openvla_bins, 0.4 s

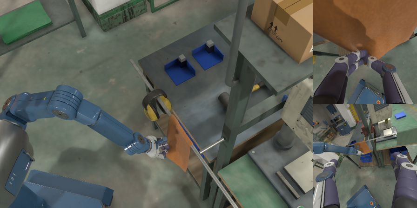R -188 382 1045, 60 -41 69, 63 77 -9, 126, tips 0 -75 146, 12 74 147, -12 74 147. L 38 197 1597, 53 19 83, 25 90 -37, 0, tips 0 3 144, 12 -2 146, -12 -6 146. Camera 1635, -7 -50 -87

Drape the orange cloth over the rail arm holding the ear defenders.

128 128 128 128 128 128 255 128 128 128 128 128 128 128 128 128 118 127 123 128 129 127 92 128 143 128 128 113 128 128 115 128
